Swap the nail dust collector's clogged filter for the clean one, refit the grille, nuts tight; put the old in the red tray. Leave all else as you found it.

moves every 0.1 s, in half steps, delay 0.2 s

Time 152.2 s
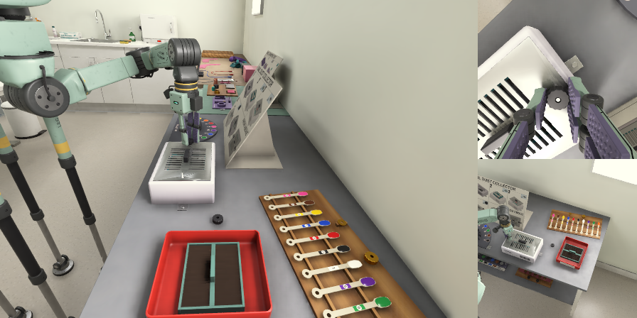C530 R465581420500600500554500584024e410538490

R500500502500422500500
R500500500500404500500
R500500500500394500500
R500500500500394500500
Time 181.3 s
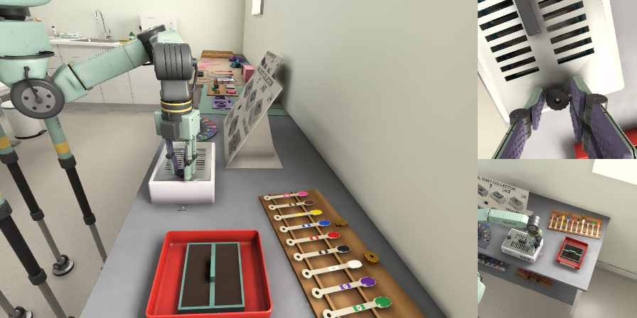C530 R469581374500600500597500474026e436520458

R498500500500604500500
R498500500500610500500
R498500500500612500500e512536500
R498500502500612500500
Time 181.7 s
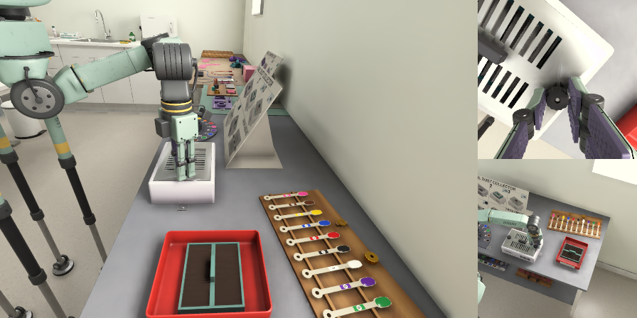C530 R469581374500600500559500419025e438525459

R498500502500612500500
R498500502500612500500
R498500502502610500500
R498500504502612500500e500500500
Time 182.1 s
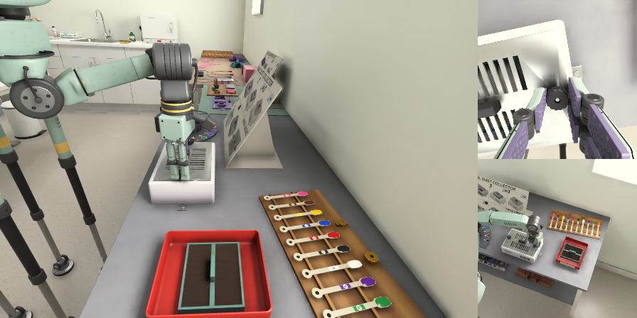C530 R469581374501600500489500401024e440532459

R498500504502610500500
R498500504502610500500
R498500504502612500500e500500500
R498500504502610500500e496486502
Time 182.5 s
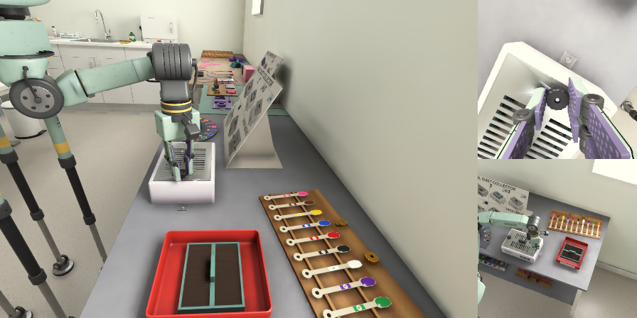C530 R469581373501600499413500450024e440534458

R500500504502610500500
R500500504502612500500e500504502
R500500504502610500500e496488502
R500500504502610500500
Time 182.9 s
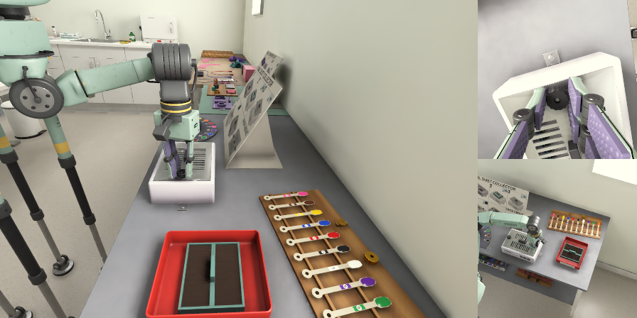C530 R469581373500600499405500531024e441535458

R502500504502610500500
R502500504502610500500e498490500
R502500504500612500500e496486502
R502500504500612500500
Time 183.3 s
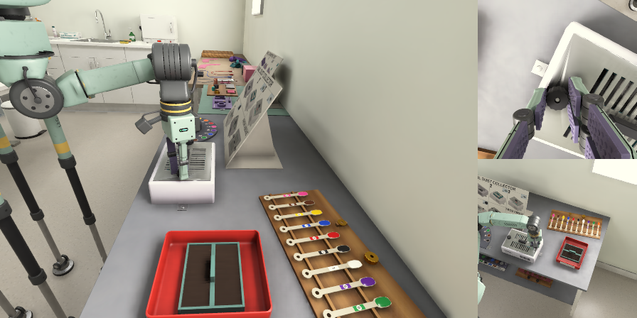C530 R469581373500600499449500586024e441536458

R502500502500610498500e500498498
R502500502500610498500e496486500
R502500502500602498500
R502500502500564500500
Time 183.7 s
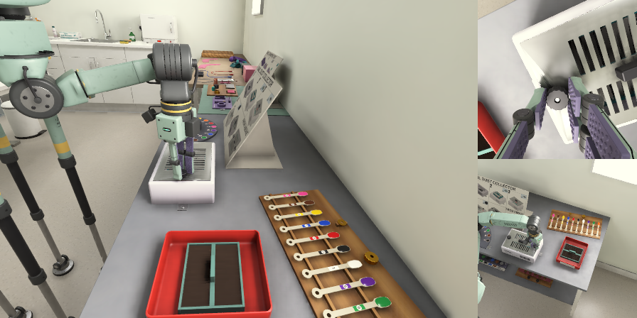C530 R469581374500600500541500591024e440535458

hold
hold
R502500500500500500500
hold
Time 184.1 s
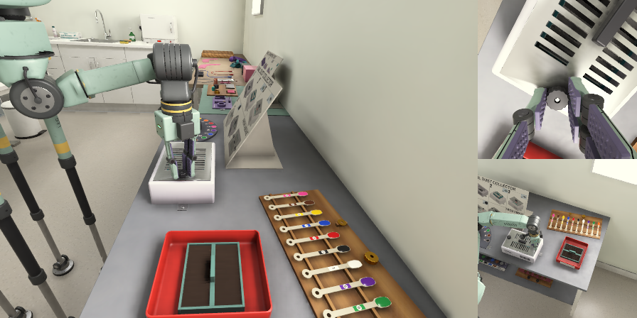C530 R469581374500600500579500561024e441535458

hold
R502500502500476500510
R502500502500448500507
R500500502500422500500
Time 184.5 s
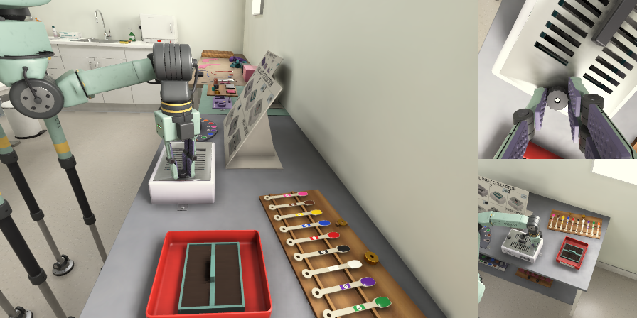C530 R469581374500600500579500561024e441535458

R500500500500402500500
R500500500502394500500
R500500498500394500500
R500500498500394500500
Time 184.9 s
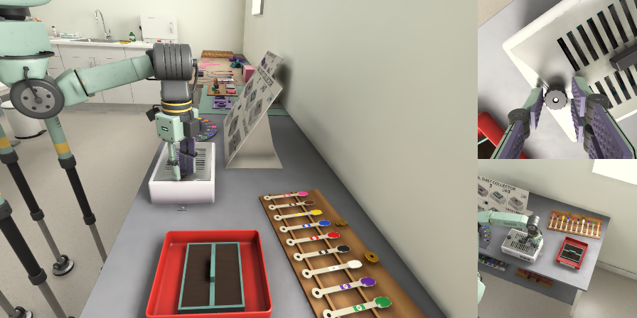C530 R469581374500600500537500593031e439532459

R500500500500392500500
R500500500500392500500
R500500500500394500500
R500498500500394500500e496490502
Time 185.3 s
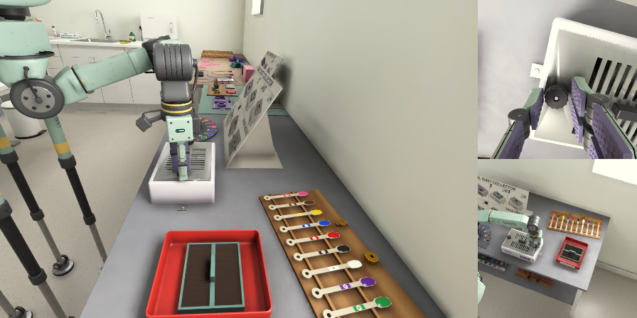C530 R469581374500600500459500591031e438525458

R500500502500394500500
R500500500500394500500e496492502
R500500500500394500500e502506500
R500500500500394500500
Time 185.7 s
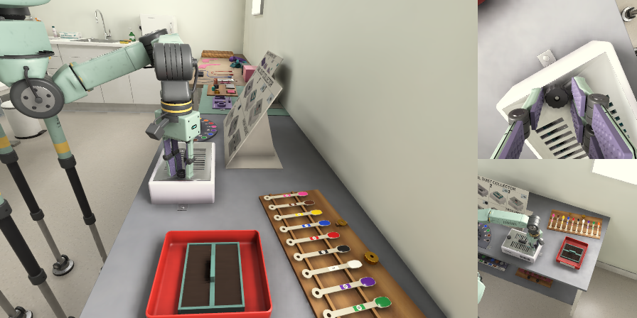C530 R469581374500600500406500534031e436521458

R500500500500394500500e502508502
R500498500500394498500e502508502
R500502500500394500500e498496500
R500500500500392500500e500502502
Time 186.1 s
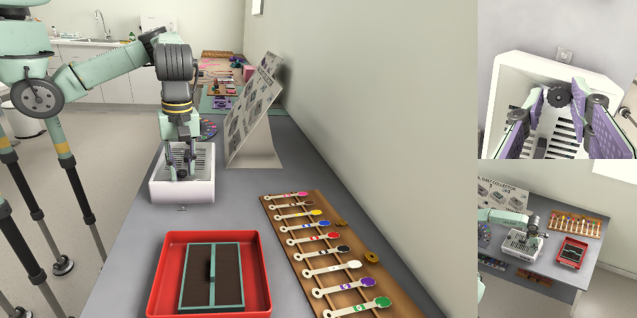C530 R469581374500600500411500455031e436522458

R500500500500392500500
R500500500500394500500e500498500
R500500500500394500500e502504500
R500500500500394500500e500500500
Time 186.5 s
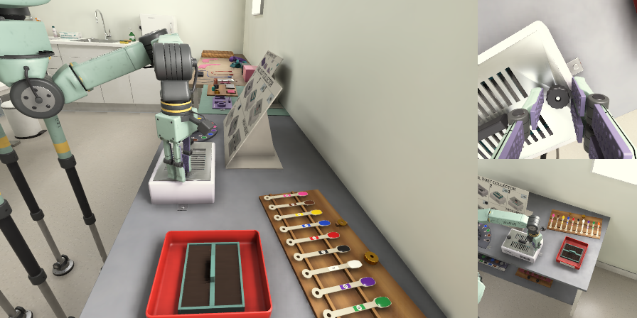C530 R469581374500600500470500405031e436521458

R500500500500394500500e502506500
R500500500500392500500
R500500500500394500500e500500498
R500500500500396500500e502506500
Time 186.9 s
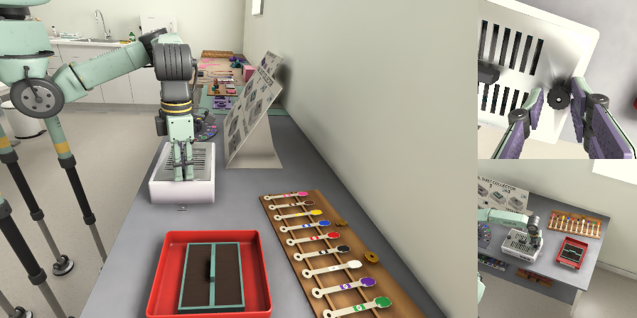C530 R469581374500600500547500412031e437522458

R500500500500400500500
R500500500500436500500
R500500500500478500500
hold
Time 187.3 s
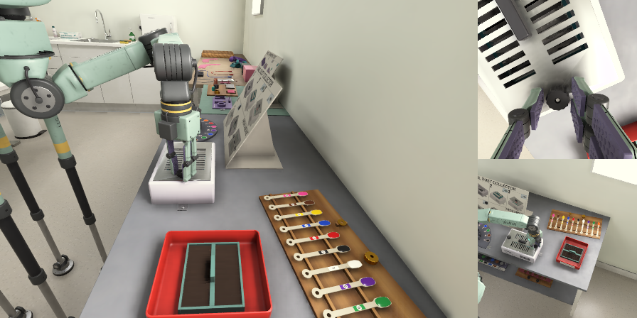C530 R469581374500600500596500471031e436520458

R500500500
R500498500500502500483
R500500500500508500500
R500500500500520500500
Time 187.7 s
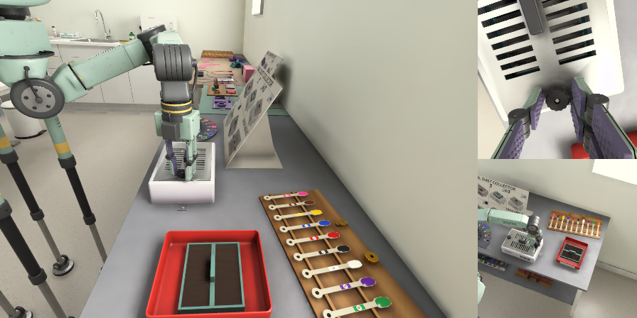C530 R469581374500600500598500481031e436519458

R500500500500550500500e508522502
R500500500500578500500
R500500500500598500500
R500500500500606500500
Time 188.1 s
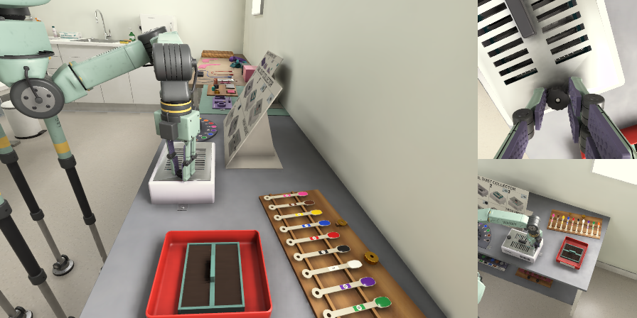C530 R469581374500600500593500463025e436522458

R500500500500610500500
R500500500500610500500
R498500500500612500500e510536500
R498500500500610500500
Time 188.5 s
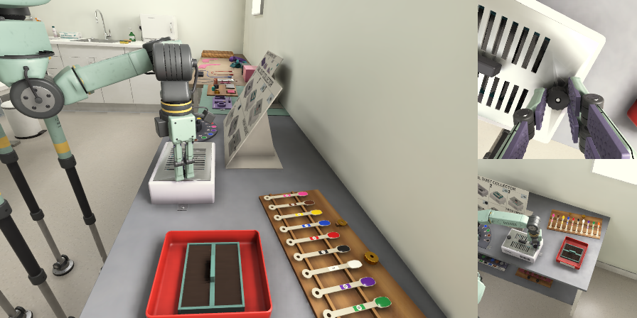C530 R469581374500600500541500409024e439528459

R498500502500610500500
R498500502500612500500e502508500
R498500502500612502500e498492500
R498500502502610502500
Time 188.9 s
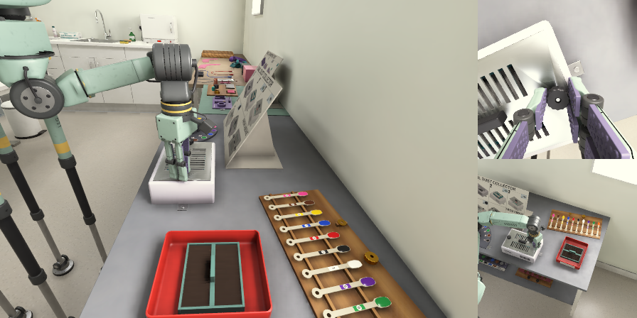C530 R469581374501600500459500409024e440535458

R498500502502610500500
R498500502500612500500e498496502
R498500504500612500500
R498500504502610500500
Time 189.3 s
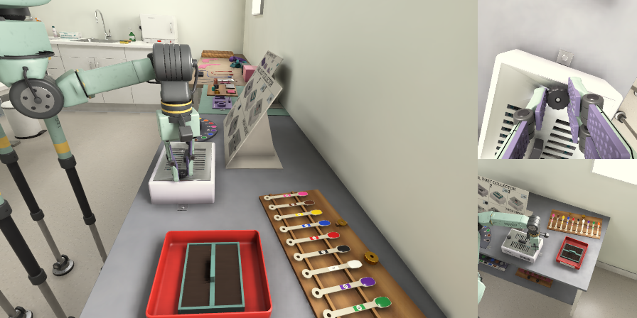C530 R469581373500600500405500469024e441536458

R498500504502612500500e498492500
R498500504502610500500e496482500
R498500504502612500500
R500500504500610500500e502510500
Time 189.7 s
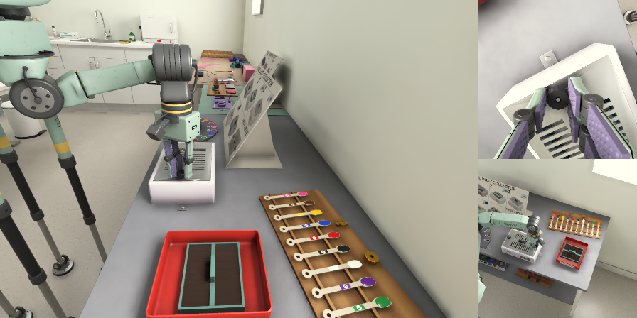C530 R469581373500600499413500549024e441535458

R500500504500612500500e496488502
R500500504502610500500
R500500504500612500500
R500500504500610500500e496492504
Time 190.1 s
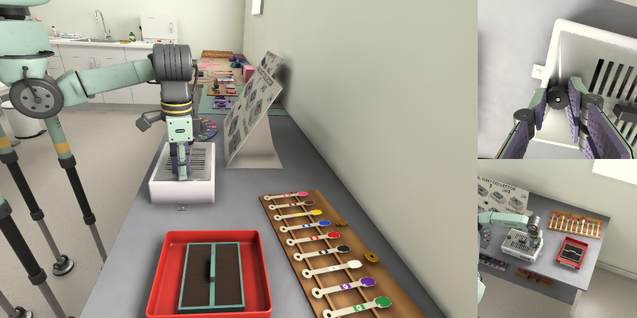C530 R469581373500600499478501598024e440535458

R500500504500612498500
R502500504500602498500e500506502
R502500504502566500500
R502500504502524500500
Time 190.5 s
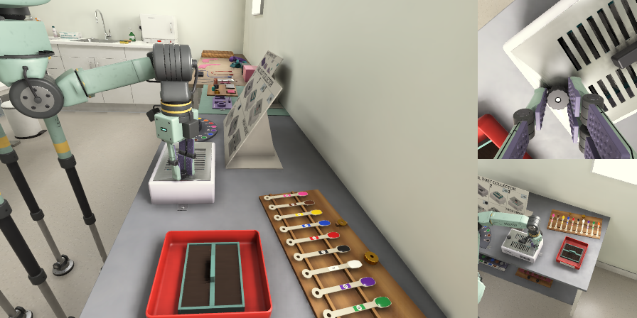C530 R469581373500600500549501587024e440535458

hold
hold
R500500500500500500500
hold
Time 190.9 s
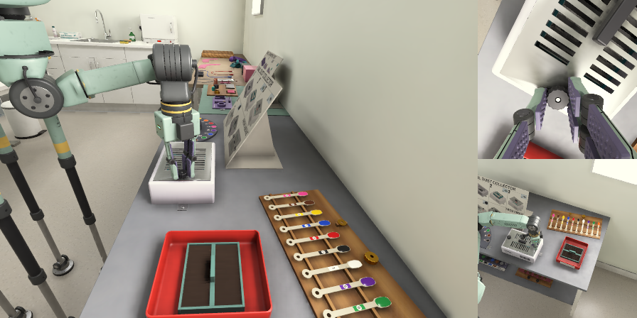C530 R469581374500600500580500561024e441536458

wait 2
R502500502500474500510
R502500504500448500508
R500500502500422500500
R500500500500404500500
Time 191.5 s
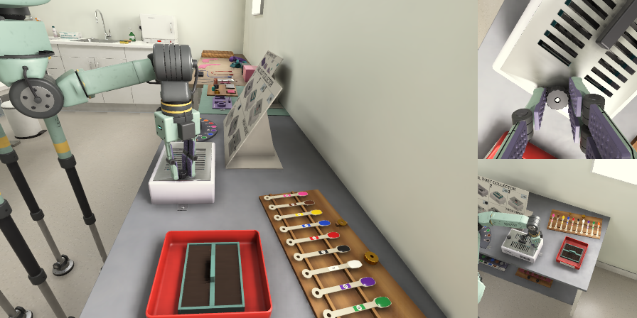C530 R469581374500600500571500570029e441536458

R500500500502396500500
R500500500500394500500
R500500500500392500500
R500500500500392500500
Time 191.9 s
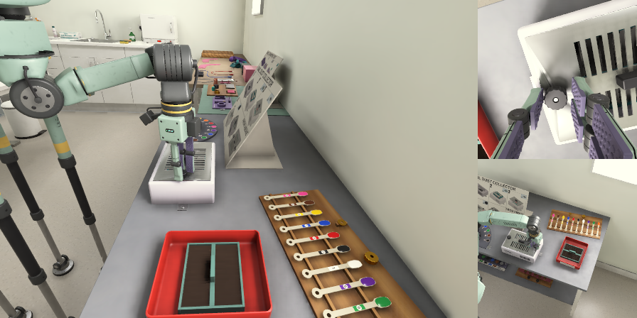C530 R469581374500600500508500600032e439531459

R500498500500394500500
R500500500500394500500
R500500500500396500500
R500500500500396500500e498498502
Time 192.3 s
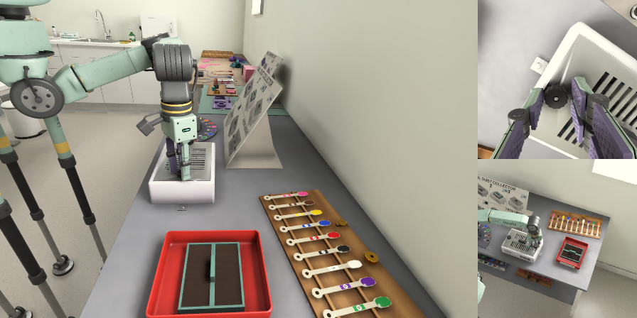C530 R469581374500600500433500574032e437524458

R500500500500394500500
R500500500500394500500e500502502
R500498500500394500500e500502502
R500500500500392500500
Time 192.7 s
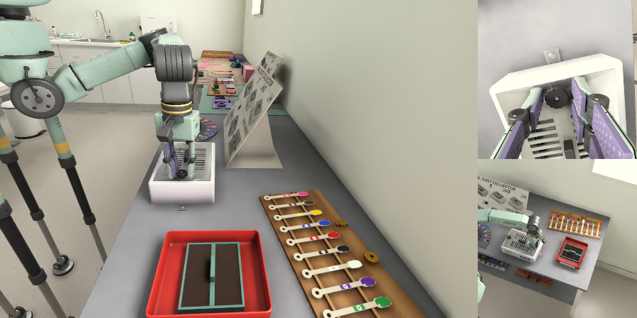C530 R469581374500600500400500504032e436521458

R502500500500394500500e502506500
R500500500500394500500
R500502500500394500500e502506502
R500500500502394500500e502506502
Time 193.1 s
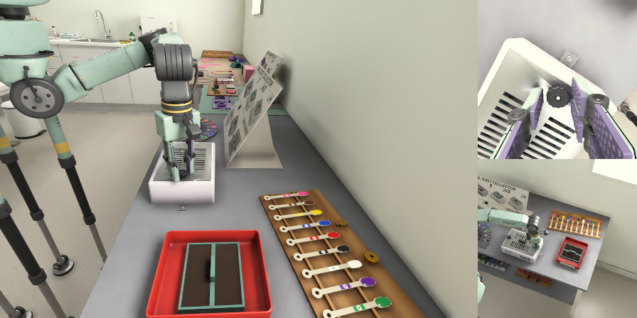C530 R469581374500600500428499431032e436521458

R500500500500394500500
R500500500500394500500e500502500
R500498500500392500500e502504500
R500500500500394500500e500496498
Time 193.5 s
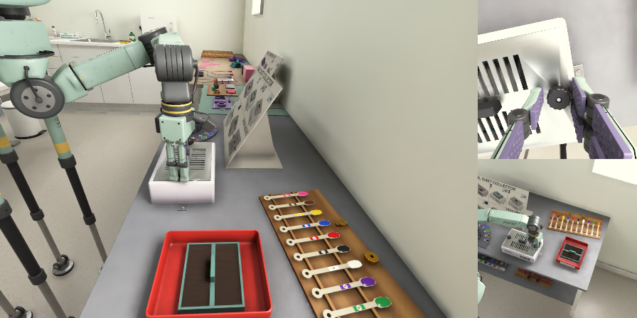C530 R469581374500600500499500400032e436521458

R500500500500392500500e500502500
R500500500500392500500
R500500500500394500500e494478494
R500500500500404500500
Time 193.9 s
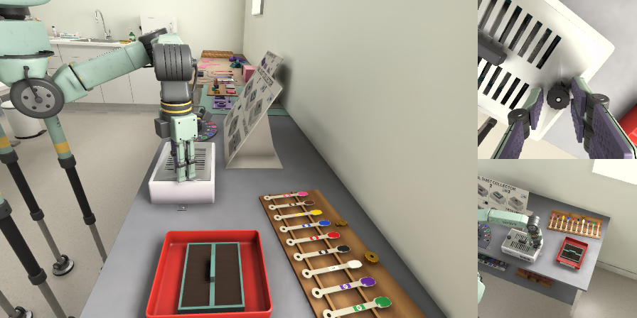C530 R469581374500600500572500431032e436521458

R500500500500440500500
R500500502500478500500
hold
hold
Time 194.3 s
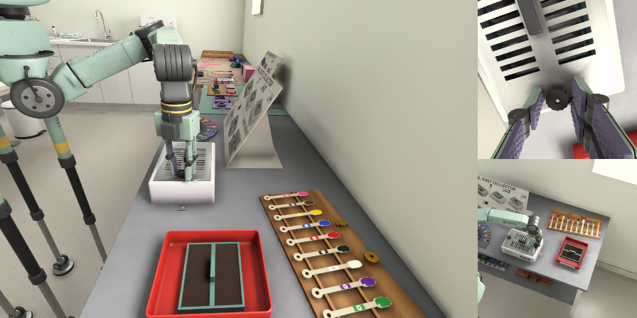C530 R469581374500600500598500480032e435517458

R500500498500508500469
R500500498500522500500
R500500500500550500500
R500500502500578500500
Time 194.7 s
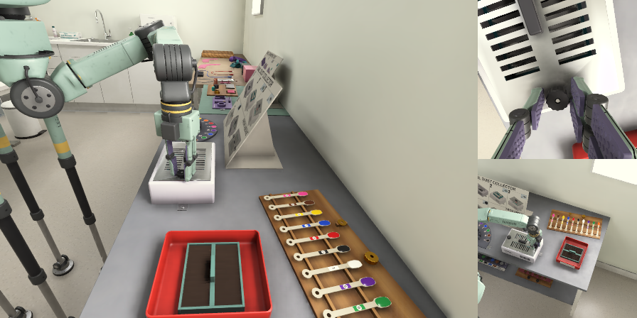C530 R469581374500600500597500477027e435517458

R500500500500592500500
R500500500500598500500e512536504
R500500500500602500500
R500500500500602500500
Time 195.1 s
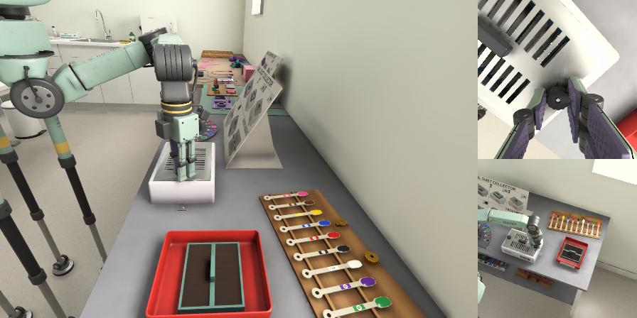C530 R469581374500600500568500427024e436521458

R500500500500602500500
R498500500500602500500
R498500502500602500500
R498500502500602500500e508532500
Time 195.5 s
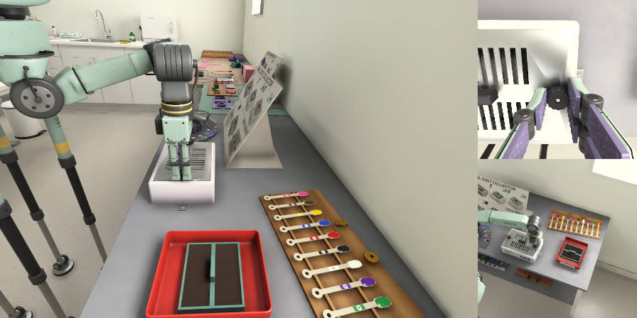C530 R469581374500600500499500400023e439528459

R498500502500600500500
R498500502500600500500
R498500502500602500500e500500500
R498500502502602500500e498488500
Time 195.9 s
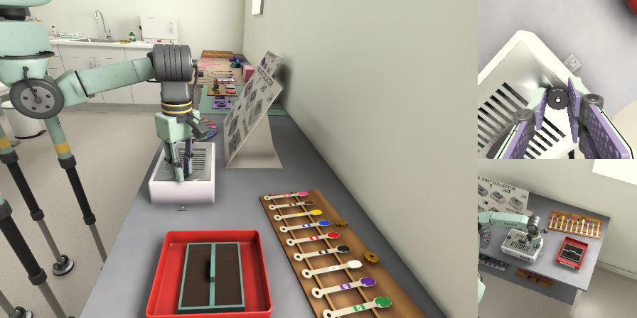C530 R469581374500600500430500428023e440534458

R498500504502600500500
R498500504502600500500
R498500504502602500500e496488502
R498500504500602500500
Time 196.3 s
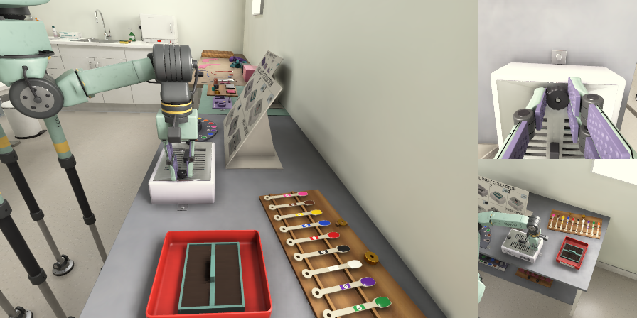C530 R469581373500600499400500497023e441535458

R498500504500600500500
R500500504502600500500
R500500504502600500500e496486502
R500500504500596498500e492478506
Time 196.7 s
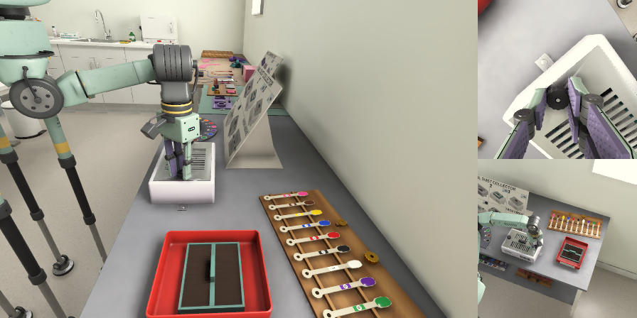C530 R469582373500600499426500567023e441536458

R500500504500578498500
R500500504502556500500
R500500504502548500500
R500500504502544500500
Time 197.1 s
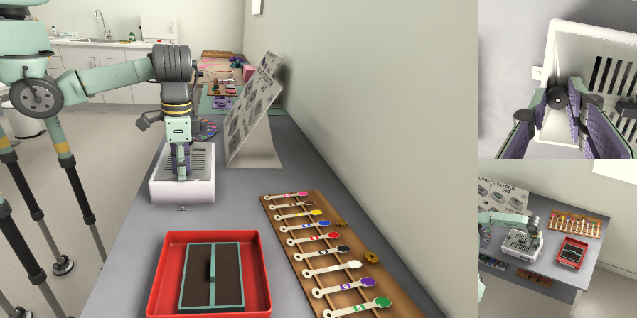C530 R469582373500600499475501597023e440535458

R500500504500534500500
R502500504500524500500
R502500504502518500500e498494502
R502500504502516498500e496486502
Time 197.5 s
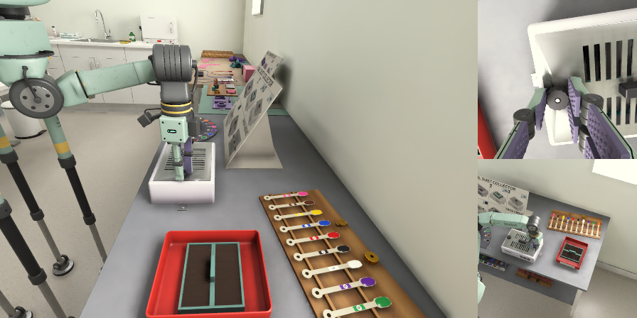C530 R469582373500600499508501600024e441537458

R502500502500516498500e494480502
R502500502500516500500
R502500502500516500500e498488498
R502500502500516500500
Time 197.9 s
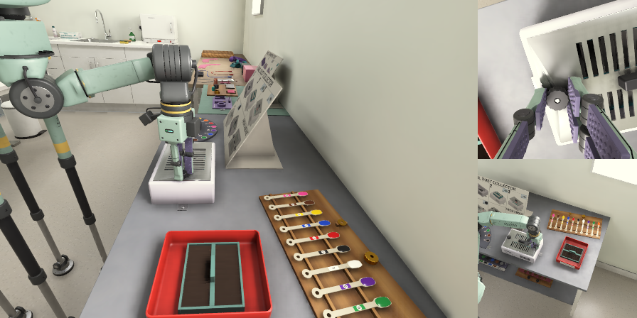C530 R469582374500600500519500598023e440535458

R502500502500516498500
R502500502500516498500
R502500502500518500500
R502500502502518500500
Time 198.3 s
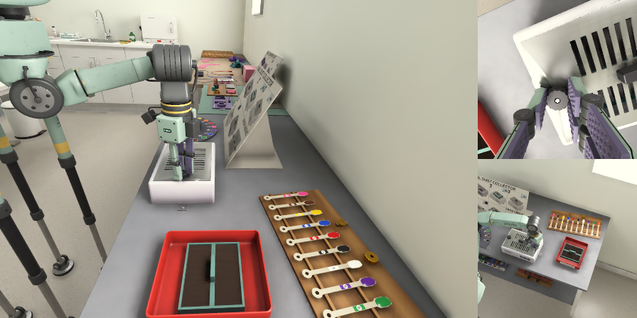C530 R469582374500600499530501595023e440534459

R500500500500494500500
hold
hold
hold
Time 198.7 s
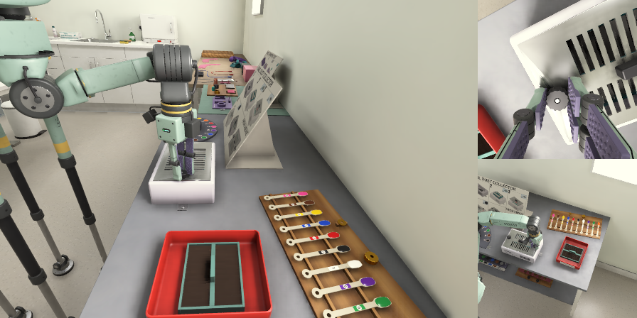C530 R469582374499600500534500594024e440534458

hold
R500500500500498500517
hold
hold
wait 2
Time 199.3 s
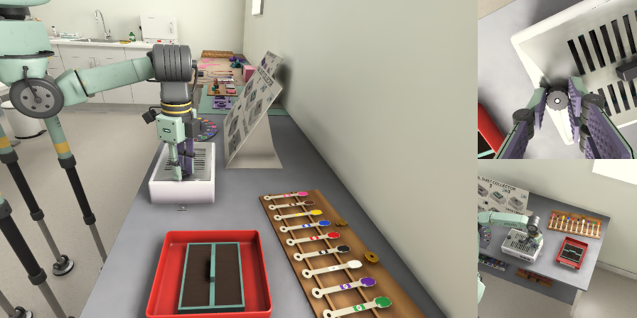C530 R469582374500600500532501595027e440534459

hold
hold
hold
R500480500500500500540
R500458500500500500540
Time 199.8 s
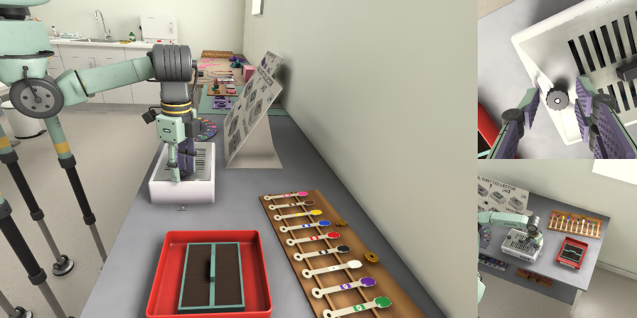C530 R469582374500600500532501595041e440534459

R500434500500500500540
R500422500500500500540
R500416500500500500540
R500420500500500500537
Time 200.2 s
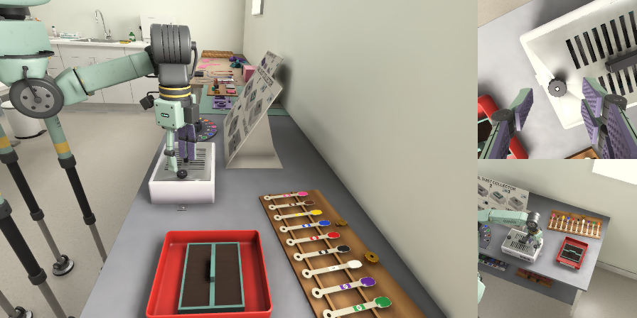C530 R469571374500600499532501595059e440530458

R500436500
R500458500
R500480500
hold
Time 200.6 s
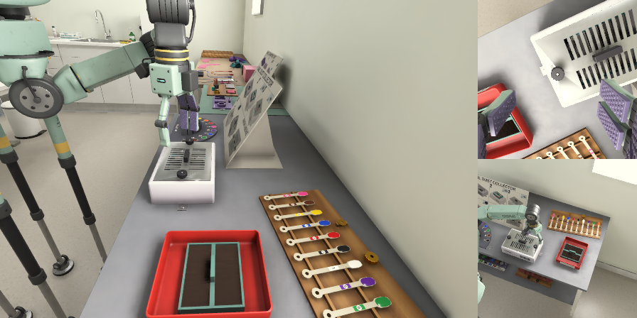C530 R469556374500600499532501595094e438522455

hold
hold
hold
hold
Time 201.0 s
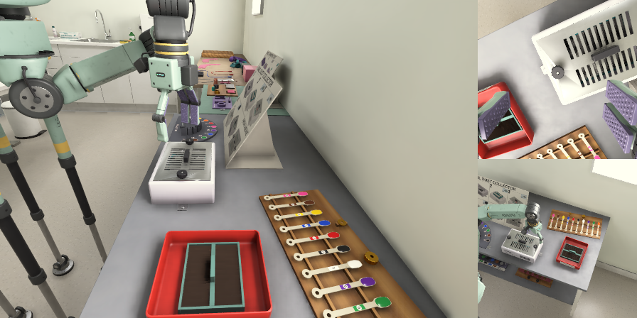C530 R469554374500600499532501595100e438521455

hold
hold
hold
hold
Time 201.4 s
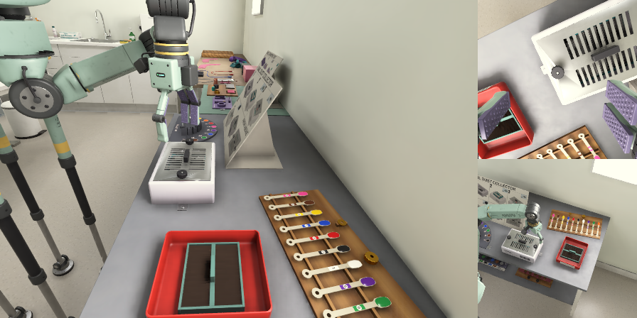C530 R469554374500600499532501595100e438521455

done
